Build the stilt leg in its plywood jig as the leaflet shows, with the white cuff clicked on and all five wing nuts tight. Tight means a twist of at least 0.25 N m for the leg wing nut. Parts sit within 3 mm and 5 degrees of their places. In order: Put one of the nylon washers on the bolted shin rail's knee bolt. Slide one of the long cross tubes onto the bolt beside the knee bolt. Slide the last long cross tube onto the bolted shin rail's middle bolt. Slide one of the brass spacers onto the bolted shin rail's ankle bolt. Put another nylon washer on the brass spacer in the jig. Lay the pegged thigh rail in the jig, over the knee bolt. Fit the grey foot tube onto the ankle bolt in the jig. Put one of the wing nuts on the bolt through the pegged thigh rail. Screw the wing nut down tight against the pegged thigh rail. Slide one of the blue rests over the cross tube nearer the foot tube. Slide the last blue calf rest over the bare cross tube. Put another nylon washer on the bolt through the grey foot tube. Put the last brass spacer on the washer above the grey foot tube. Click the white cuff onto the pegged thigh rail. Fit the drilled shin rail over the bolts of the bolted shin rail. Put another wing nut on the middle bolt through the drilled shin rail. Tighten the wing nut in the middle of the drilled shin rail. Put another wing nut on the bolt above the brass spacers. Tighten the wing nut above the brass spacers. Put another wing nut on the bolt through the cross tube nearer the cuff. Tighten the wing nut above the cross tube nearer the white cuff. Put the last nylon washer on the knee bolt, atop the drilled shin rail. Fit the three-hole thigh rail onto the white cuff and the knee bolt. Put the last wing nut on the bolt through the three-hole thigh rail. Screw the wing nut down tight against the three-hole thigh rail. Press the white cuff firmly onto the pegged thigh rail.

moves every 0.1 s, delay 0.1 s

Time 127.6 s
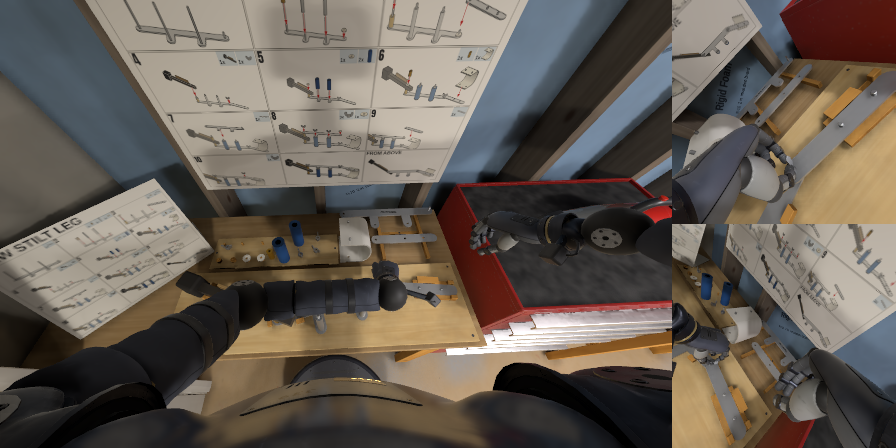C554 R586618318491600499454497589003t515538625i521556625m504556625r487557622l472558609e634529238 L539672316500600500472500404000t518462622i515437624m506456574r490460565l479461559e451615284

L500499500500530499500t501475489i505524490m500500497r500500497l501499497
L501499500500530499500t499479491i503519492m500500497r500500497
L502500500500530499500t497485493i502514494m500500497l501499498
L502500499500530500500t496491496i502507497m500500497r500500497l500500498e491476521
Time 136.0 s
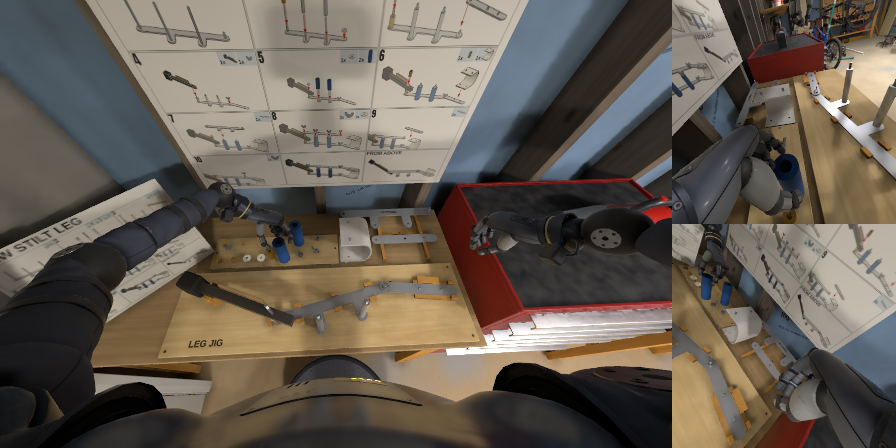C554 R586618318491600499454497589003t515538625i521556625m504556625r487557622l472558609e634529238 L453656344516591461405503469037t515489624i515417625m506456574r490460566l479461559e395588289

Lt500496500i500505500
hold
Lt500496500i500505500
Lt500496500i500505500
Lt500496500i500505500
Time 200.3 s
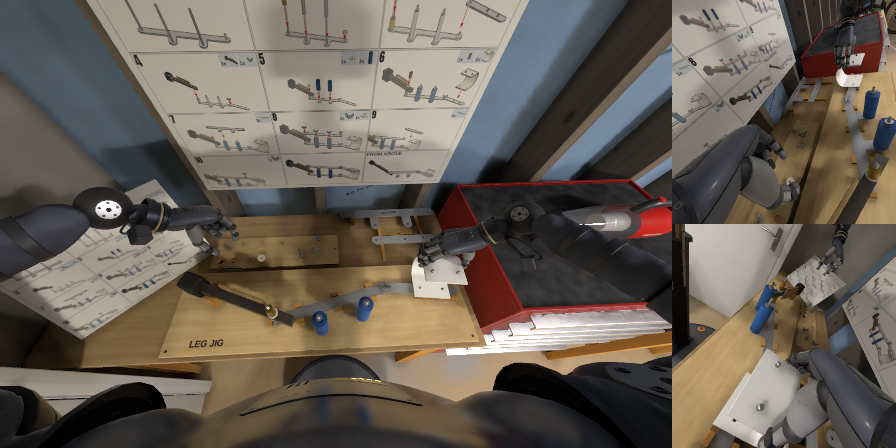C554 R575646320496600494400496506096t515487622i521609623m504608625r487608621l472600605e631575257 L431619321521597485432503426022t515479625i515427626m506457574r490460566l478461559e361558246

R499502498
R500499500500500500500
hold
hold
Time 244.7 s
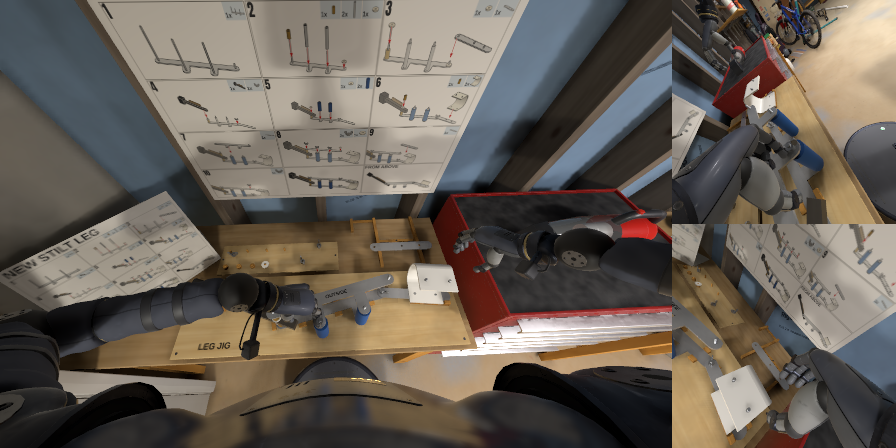C554 R586632318491600499454497589047t515515624i521578626m504578625r488579622l472581610e637540241 L479657288500600500401500483032t515489625i516426625m507457574r490460566l479461560e379595263

L513500494i498490500
L511500490i499489500
L507500486i500491500
L504500485
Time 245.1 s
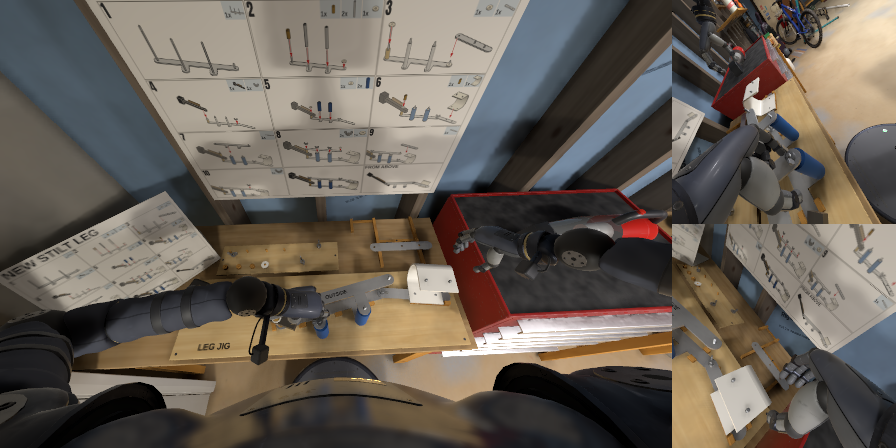C554 R586632317491600498454497589047t515515624i521578626m504578625r488579622l472581610e637540241 L483657285500600500402500482036t515489625i513418625m507457574r490460566l479461560e382598264

L502500490i502496500
hold
L500500497i503501500
Li503503500
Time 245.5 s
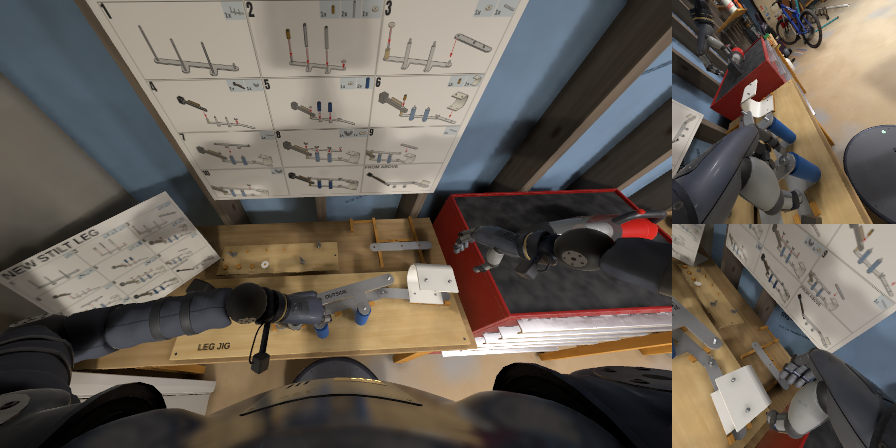C554 R586632318491600499454497589047t515515624i521578626m504578625r488579622l472581610e637540241 L483657283500600500402500482039t515489625i513412625m507457574r490460566l479461560e382599262

Li503504500
Li502504500
Li502505500
Li502505500
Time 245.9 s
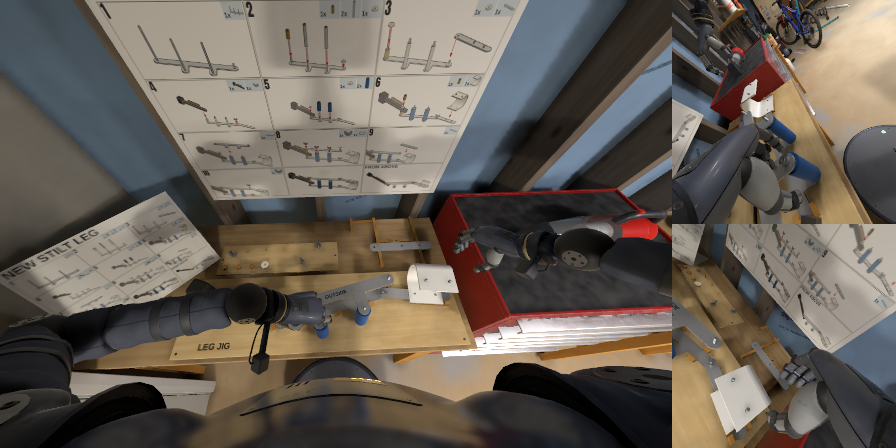C554 R586632318491600499454497589047t515515624i521578626m504578625r488579622l472581610e637540241 L483657283500600500402500482039t515489625i515414625m507457574r490460566l479461560e382599262

Li502506500
hold
L501500498t500495500i500502501
L502500499t500490500i499501501
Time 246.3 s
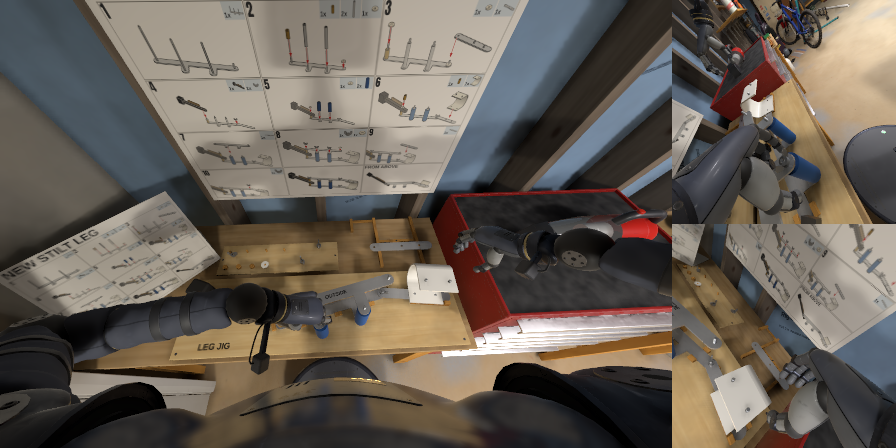C554 R586632317491600498454497589047t515515624i521578626m504578625r488579622l472581610e637540241 L483657283500600500402500482038t515489625i516415625m507457574r490460566l479461560e382599262

L503500500t500490500
L503500501t500490500i500499500
L503500502t500491500
L504500502t500491500
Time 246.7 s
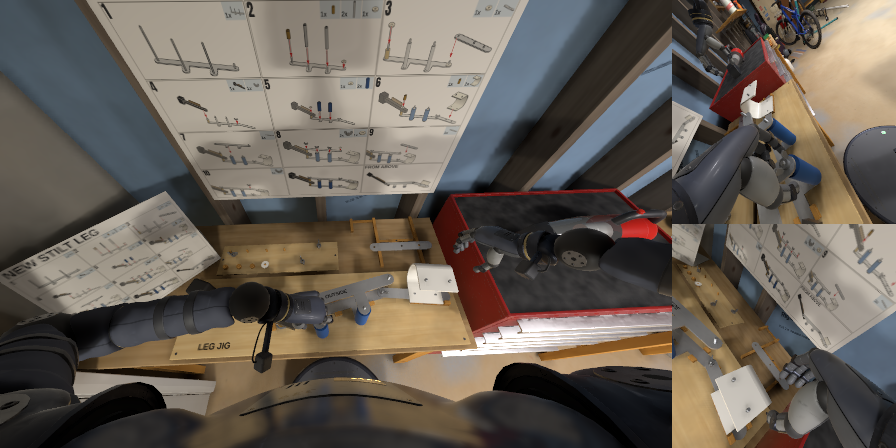C554 R586632318491600499454497589047t515515624i521578626m504578625r488579622l472581610e637540241 L485657283500600500402500483026t515477625i515415626m507457574r490460566l479461560e383600263

L504500502t501495498i501510499r500500499l500500499
L503500502t500499500i500501500r499500500l499500500
L503500502t500498500i500507500r499500500l500500501
L504500502t500499501i500512500r500500501l500500501
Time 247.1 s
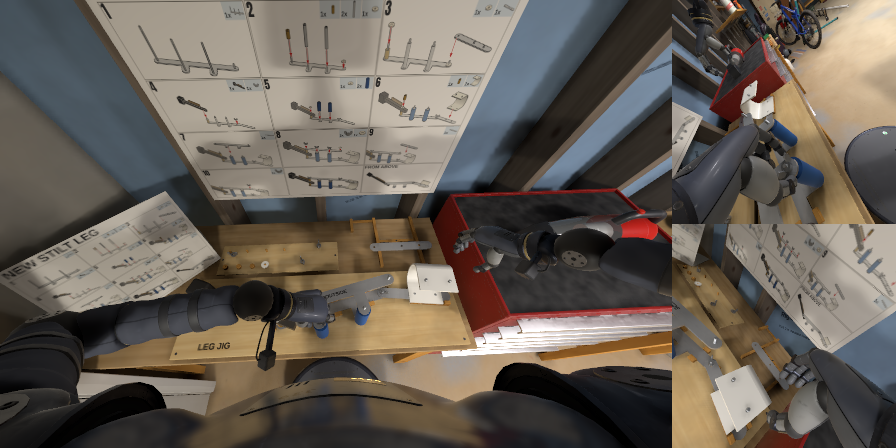C554 R586632318491600499454497589047t515515624i521578626m504578625r488579622l472581610e637540241 L486657284500600500401500483018t515471624i515419625m507457574r490460566l478461559e384601264

L504500503t500498500i500512500
L503500503i500512500
L503500502500503500500t501486496i502513497m500500499r500500498l500500499
L502500501500510500500t499500500i500502500m500499501r500500499
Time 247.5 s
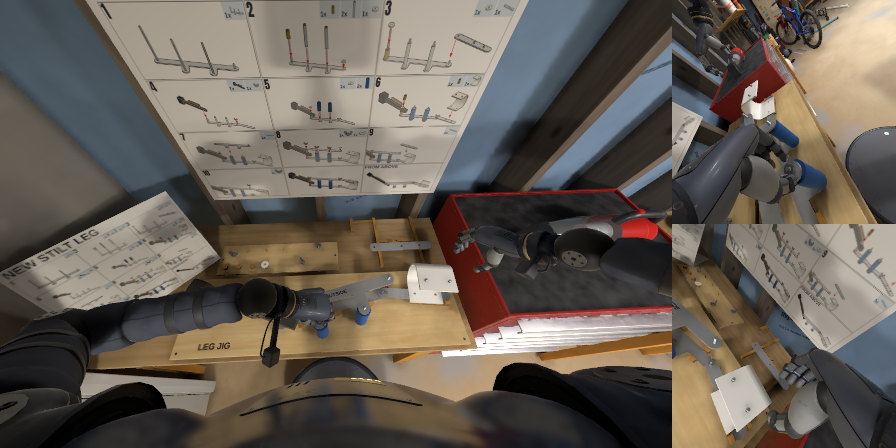C554 R586632318491600499454497589047t515515624i521578626m504578625r488579622l472581610e637540241 L488657285500600500401500483008t516469624i515434626m507457574r490460567l478461560e386602265

L500500500500518500500t500497499i500505499m500499500e502487520
L500500500500524500500t500498499i500505499m500500498r500500498l501500498
L500500501500528500500t500495499i501509498m500500497r500500497l501499497
L500500500500530500500t499494498i501509497m500500497r500500497
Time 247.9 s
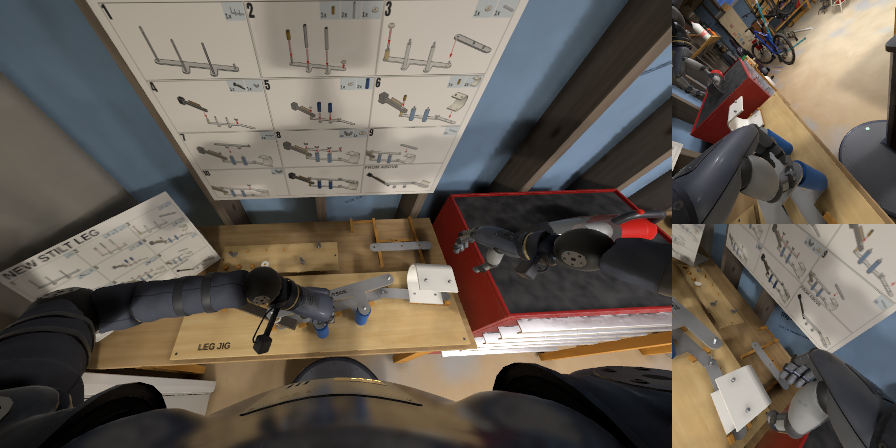C554 R586632318491600499454497589047t515515624i521578626m504578625r488579622l472581610e637541241 L488657285500600500401500512002t517464623i515438625m507456572r490460564l479461558e387598273

L499500500500530500500t499493498m500500497r500500497l501500498
L499500500499530500500t498496499i501506499m500500497r500500497l500500498
L500500500499530500500t498498500i501504499m500500497l500500498
L500500500500530500500t497501500m500500497r500499498l500499498
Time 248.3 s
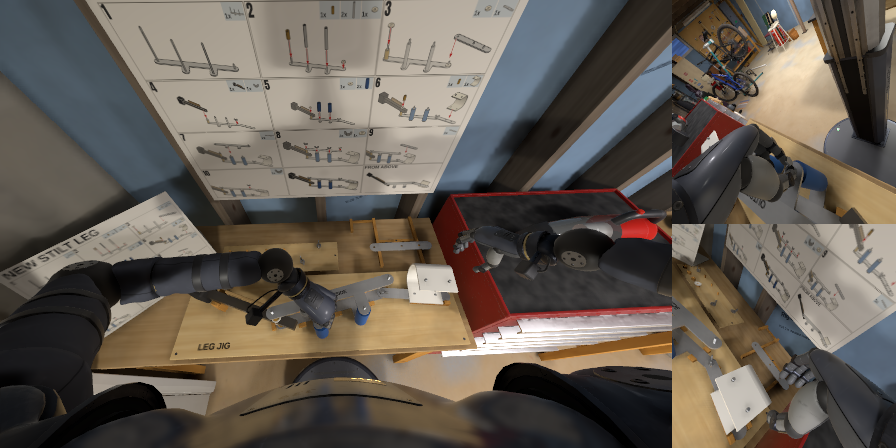C554 R586632318491600499454497589047t515515624i521578626m504578625r488579622l472581610e637541241 L488657285500600500416500554001t518463623i515438625m507456569r490460561l479460555e393594284

L499500500500527500500t497502500i501503499
L499500500500519500500t496502500m499500500r500499500l500499500
L499500500500512500500t496502501i501502500m500500502r500499501l500500502
L499500499500510500500t495501500i500503499m500500503r500500502l500501502
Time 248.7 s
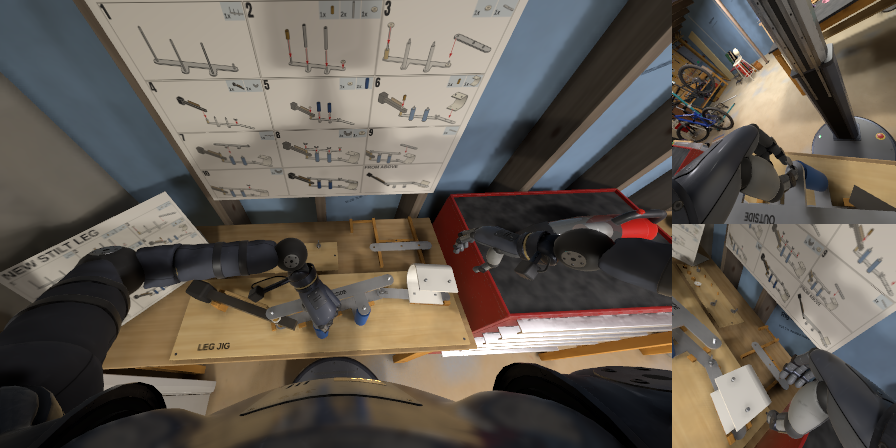C554 R585632318491600499454497589047t515515624i521578626m504578625r488579622l472581610e636541241 L488657285500600500439500579003t521465623i515437625m506456567r490459560l479459554e400593290

L499500499500510500500
L499500500500511500500t495502500
L499500500500511500500t495501500r500500501l501500501
L499500499500510501500t495498500i501506499l501500500
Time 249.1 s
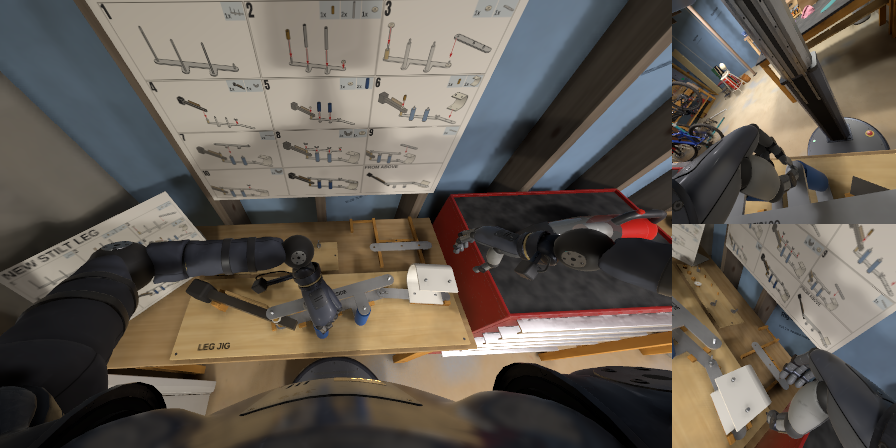C554 R586632318491600499454497589047t515515624i521578626m504578625r488579622l472581610e636541241 L488657285501600500451500587003t521465623i515437625m507456569r490459561l478460555e403593293

L499500499500510501500t494497499i501508498m500500498r500499498l500499499
L498500500500510500500m500500497l500500498
L498500500500511500500t494499500i501506499r499500497l500499498
L499500499500511500500t494501500i501505499r499500499
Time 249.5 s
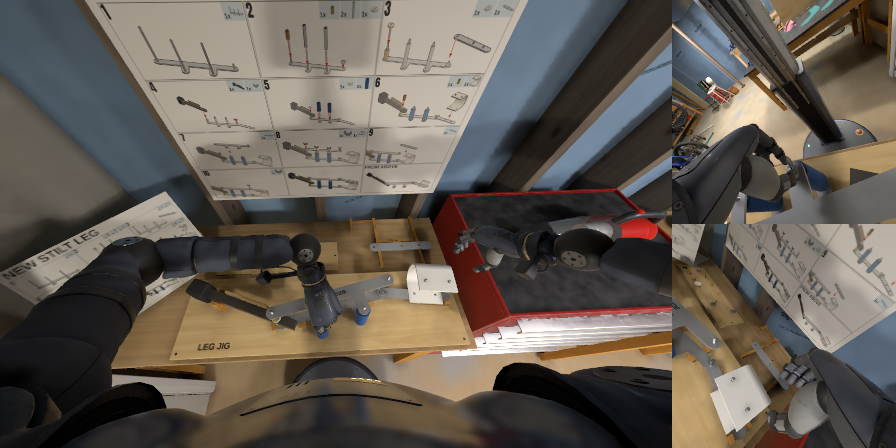C554 R586632318491600499454497589047t515515624i521578626m504578625r488579622l472581610e636541241 L488657285500600500464500593002t521464623i515437625m507456567r490458560l479460554e407593295

L499500500500513500500i501504499m500500501
L498501500500521500500t493502500i500503499m500500502r500500502l501501501
L498501500500525501500m500500503l501501502e521494514
L498500500500520501500t493502501i501502500r500500503l500501502
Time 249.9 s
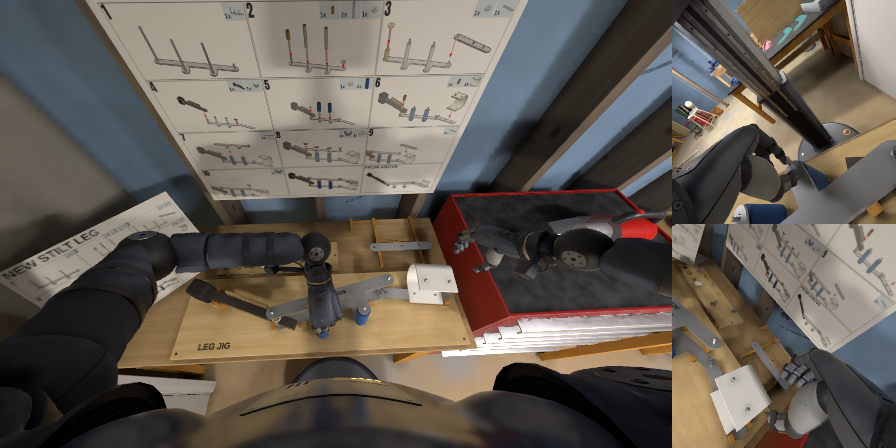C554 R586632318491600499454497589047t515515624i521578626m504578625r488579622l472581610e636541241 L488657285501600500488500599003t523465623i515437625m507456568r490459560l479460554e412592298

L498500500500514500500m499500502l500500502
L498501500500511500500m499500502
L497501500500511501500t491503500r500501501l501500501
L497501500500511501500i500503499m500500502r500501501
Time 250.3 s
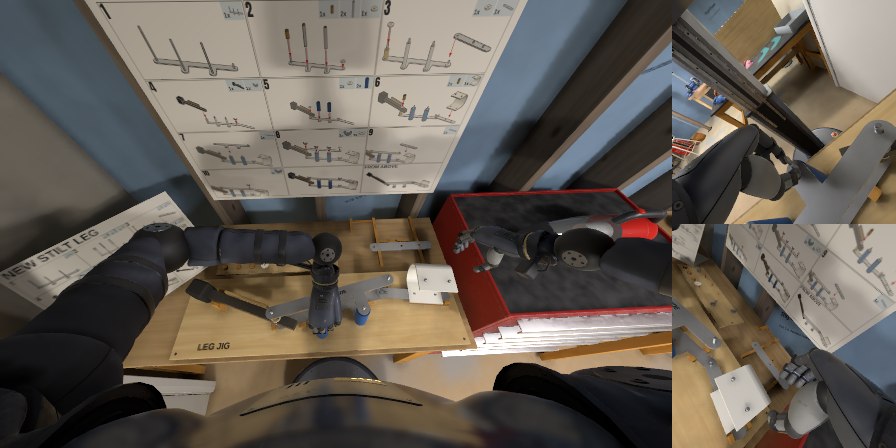C554 R586632318491600499454497589047t515515624i521578626m504578625r488579622l472581610e636540241 L488657285501600500508500600003t525465624i515436626m506457570r490459562l478460557e418591301

L498501500501514500500l500501501
L497501501501522500500t490503501r500500501
L497500501500525500500
L497501501500520501500t490500500i501504499
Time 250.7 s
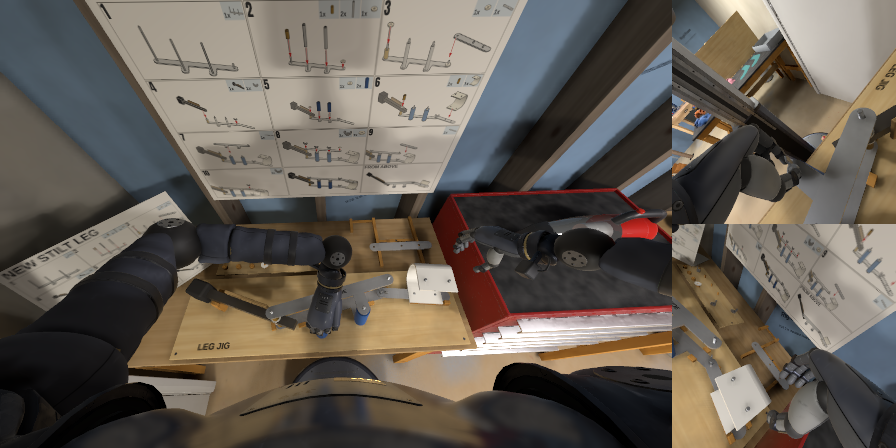C554 R585632318491600499454497589047t515515624i521578626m504578625r488579622l472581610e636540241 L488657285501600500532500595004t525465623i515436626m506457572r490460564l478461558e423590304

L498501501500514501500m500500499r500500499
L499500500500494499500t489501500i501504499l501499499
hold
hold
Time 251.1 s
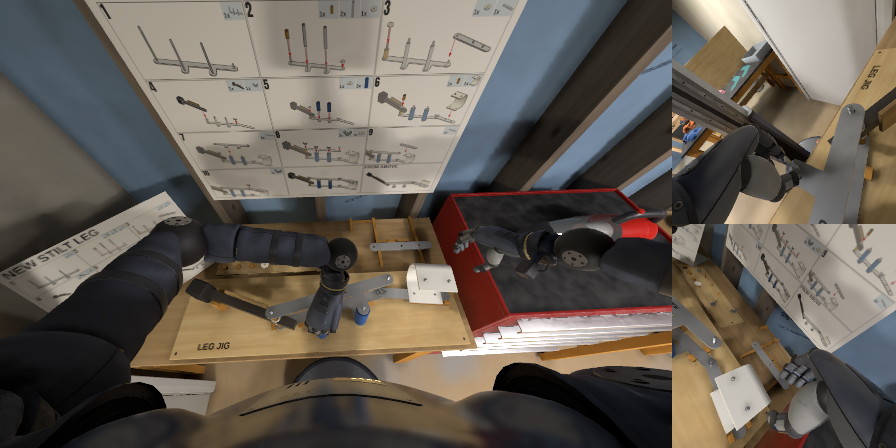C554 R585632318491600499454497589047t515515624i521578626m504578625r488579622l472581610e636540241 L488657285501600500536500593005t525466623i515436626m506457571r490460563l479461557e426590304

hold
L500500501
L500500500500500500500t491498500i501506499m500500499r500499499l500500499
Lm500500498r500499498
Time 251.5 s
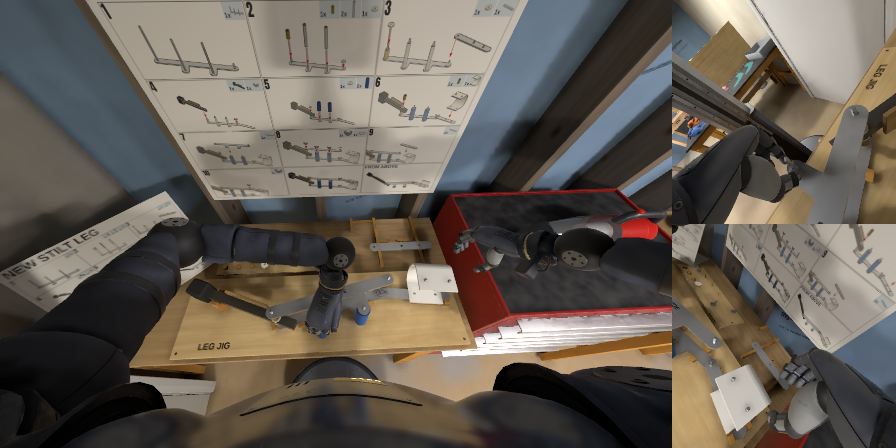C554 R586632318491600499454497589047t515515624i521578626m504578625r488579622l472581610e636540241 L488657285501600499535500594005t525466623i515436625m506457571r490460563l479460557e425590304

Lt491496500m500500497l500500498
Lr500500498
L500500500500500500500
hold
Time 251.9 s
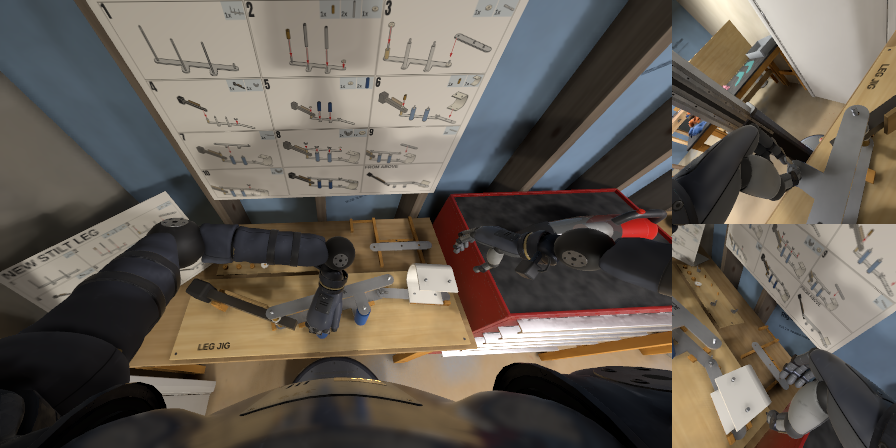C554 R586632318491600499454497589047t515515624i521578626m504578625r488579622l472581610e637540241 L488656285501600500534500594004t525466624i515436626m506456568r490459561l478460555e425590304

Lt491499499
hold
L499500500500500500500t492499499
L499500501500495501500t491505500i500499499m500500501r500500501l500500501
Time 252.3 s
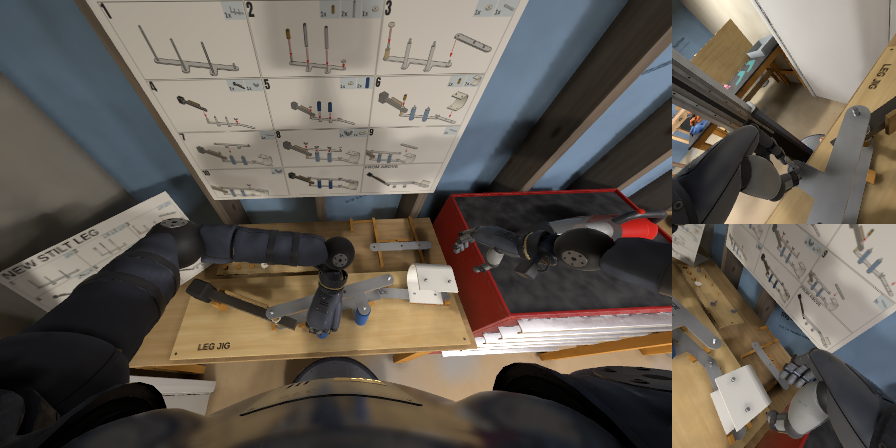C554 R586632318491600499454497589047t515515624i521578626m504578625r488579622l472581610e637540241 L488656285501600499533500594004t525466624i515437626m506457568r490459560l478460555e425590304

L500500501500488501500t490515501i500488500m500499503r500500502l500500503
L500499501500483500500t490521501i500482500m500499504l500500503
L500499500500483499500t491521500i500482500r500500502l500500503
L500500500500485500500t492516499m500501504r500500502
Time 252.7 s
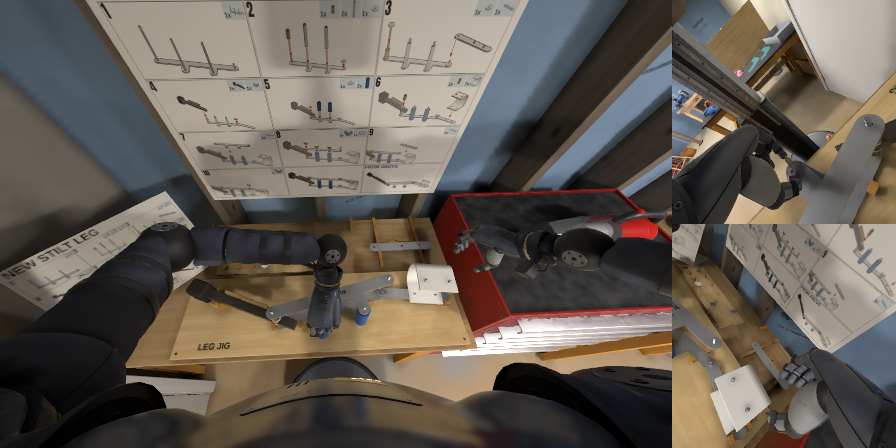C554 R586632318491600499454497589047t515515624i521578626m504578625r488579622l472581610e637540241 L488656285501600500514500599027t518481625i515423626m506456571r490459562l478460557e421591302

L500498500500487500500t498505500i500498500r500500502
L500489500500492500500t500499500r500500502
L499481501500495500500r500500502
L500479507500490500500t501498500l501501501
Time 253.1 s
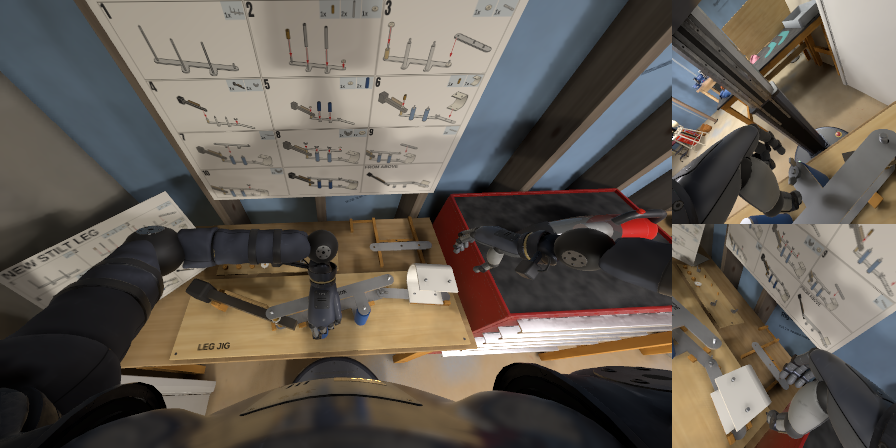C554 R586632318491600499454497589047t515515624i521578626m504578625r488579622l472581610e637540241 L488653285501600500498500600036t514489624i515418625m506457575r490459565l478460559e416591300

L499483515500484500500r500501501
L498490521500481500500
L497498524500479500500e485494496
L497503526500476500500
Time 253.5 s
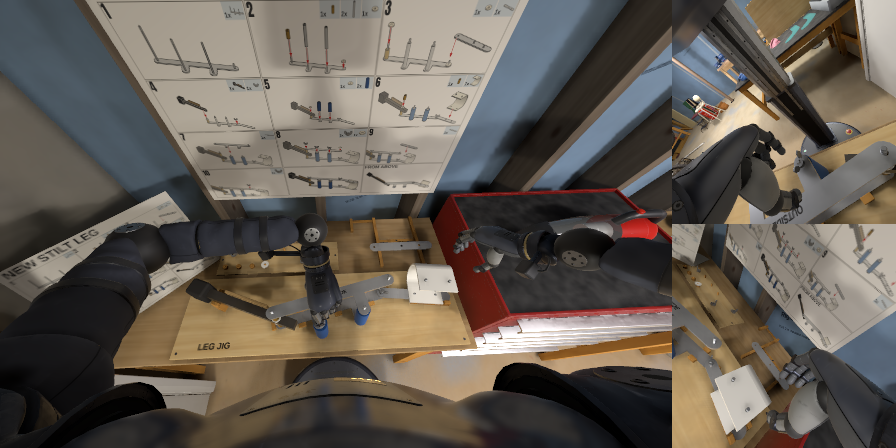C554 R586632318491600499454497589047t515515624i521578626m504578625r488579622l472581610e637540241 L488647292501600500474500597035t515488624i515418625m506457575r490460566l479461560e410588300

L497505528500474500500
L498508528500471499500
L498509529500469499500
L497510529500468500500
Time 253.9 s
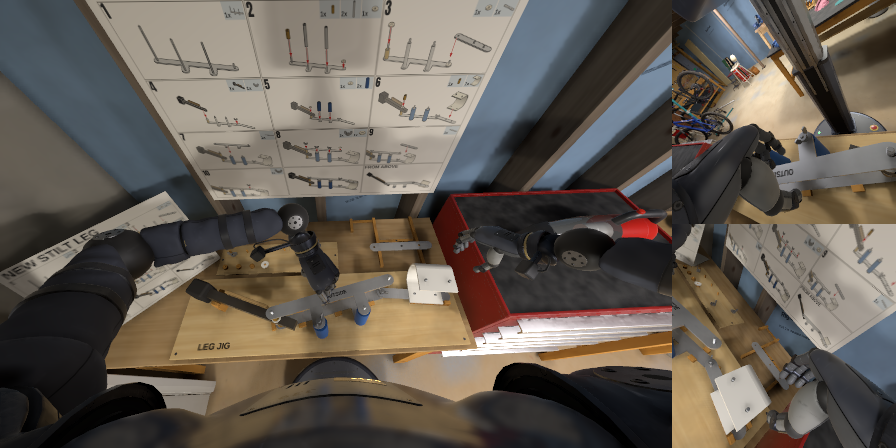C554 R586632318491600499454497589047t515515624i521578626m504578625r488579622l472581610e637540241 L487650304501600500437501578035t515488624i515418625m506457575r490460566l479461560e404588296

L497511529500468500500
L497511527500467499500e487501490
L497511527500467499500e488501490
L497511527501467500500
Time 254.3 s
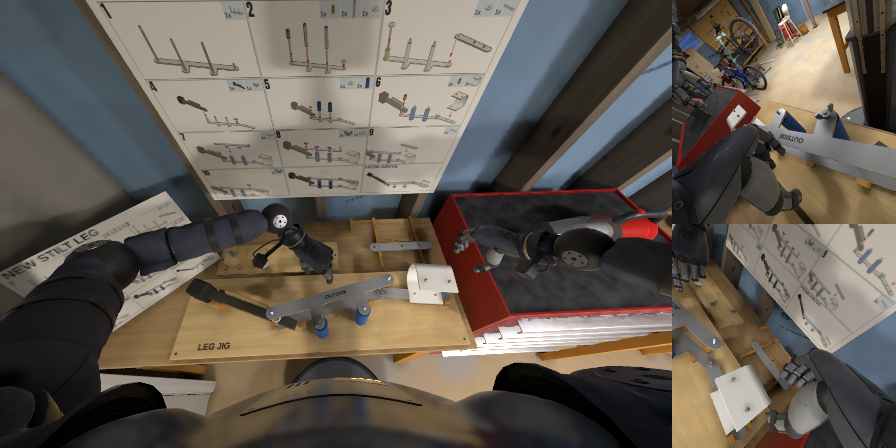C554 R586632318491600499454497589047t515515624i521578626m504578625r488579622l472581610e637540241 L486655317501600499408502539035t515488624i515418625m506457575r490460566l479461560e398590291

L498511526501467500500
L498510525501467499500
L498510525501467499500
L499510525501467500500
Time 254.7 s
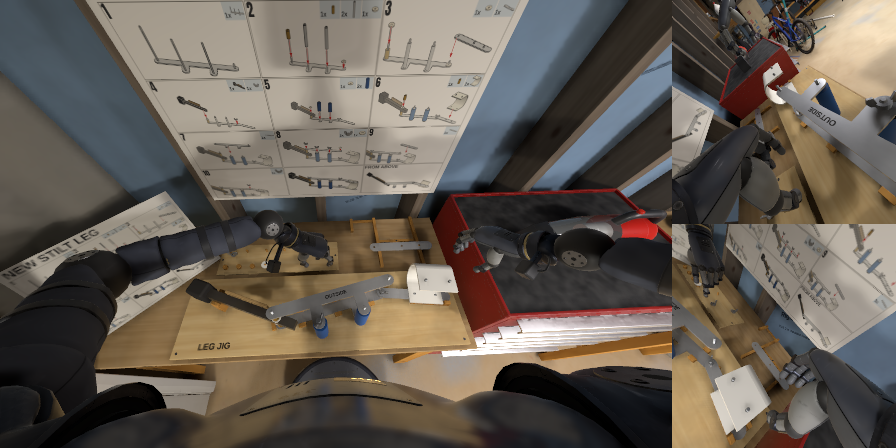C554 R586632318491600499454497589047t515515624i521578626m504578625r488579622l472581610e637540241 L485659328502600500401502490035t515488624i515418625m506457575r490460566l479461560e395592288

L499510526500467500500
L499511526501467499500
L498512527501467500500
L498512527501467500500
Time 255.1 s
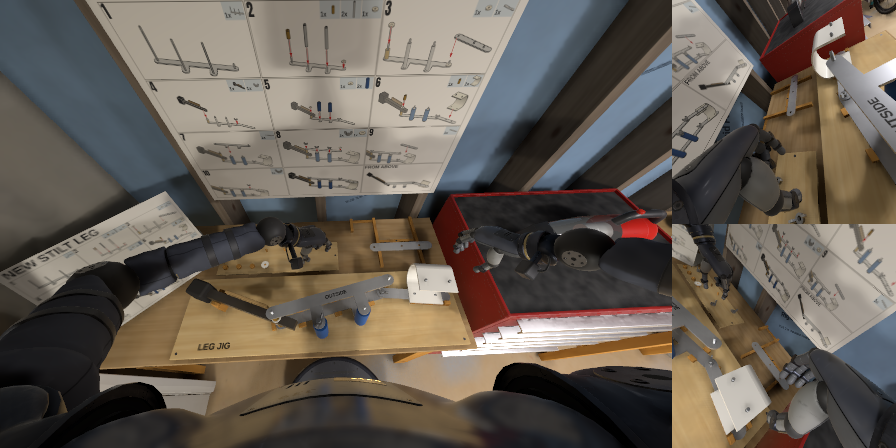C554 R586632318491600499454497589047t515515624i521578626m504578625r488579622l472581610e637540241 L484664340502600501418502443035t515488624i515418625m506457575r490460566l479461560e397597285

L499512527501467500500
L499514527501468500500
L499514527501470501500
L499514525501473501500
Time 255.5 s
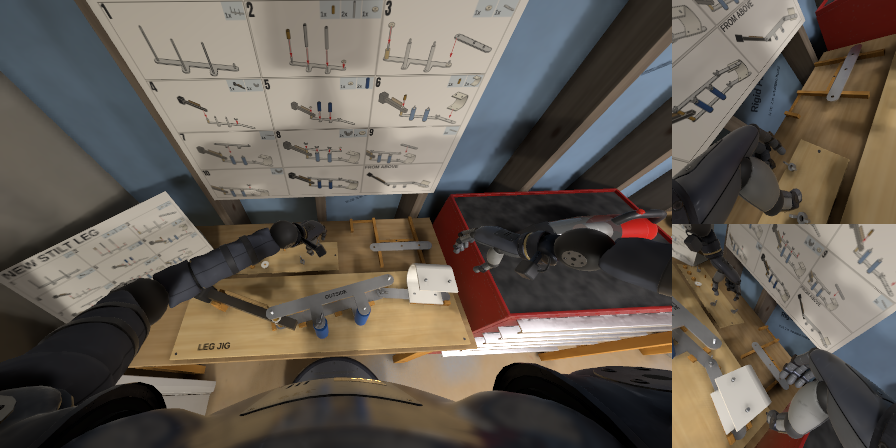C554 R586632318491600499454497589047t515515624i521578626m504578625r488579622l472581610e637540241 L483670352502600501453502412035t515488624i515418625m506457575r490460566l479461560e406607281

L499514522501476501500e529513501
L499516519501478501500e528510503
L499516518501480501500
L500517513501483500500
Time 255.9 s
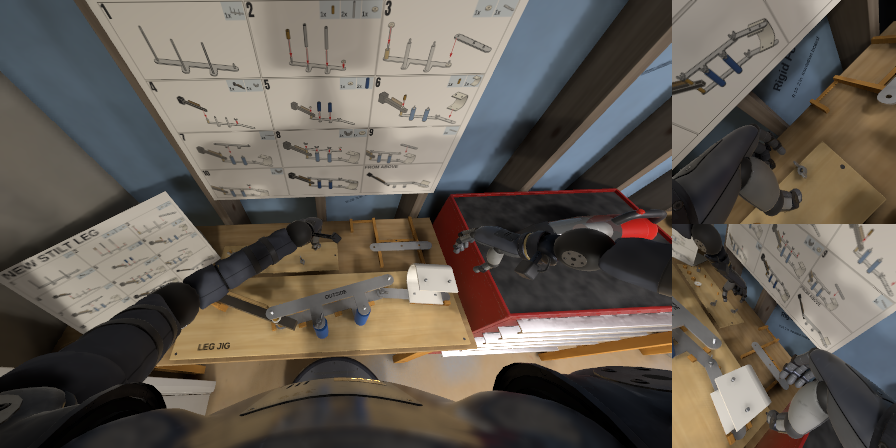C554 R586632318491600499454497589047t515515624i521578626m504578625r488579622l472581610e637540241 L482676361501600502487503401035t515488624i515418625m506457575r490460566l479461560e418613282

L500516508501486500500
L500510503
L500502501501498501500
hold
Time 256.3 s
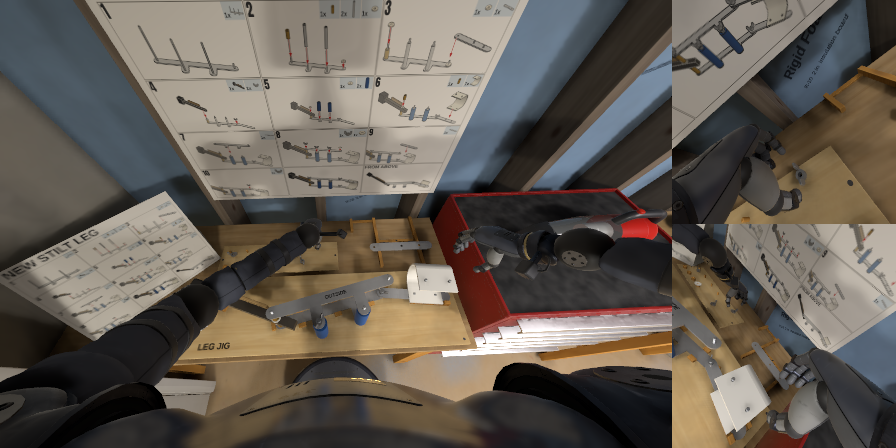C554 R586632318491600499454497589047t515515624i521578626m504578625r488579622l472581610e636540241 L482682365501600503503503400035t515488624i515418625m506457575r490460566l479461560e427616282

L500500500500500500500
L500500500
L501501500
L501508500500499500500
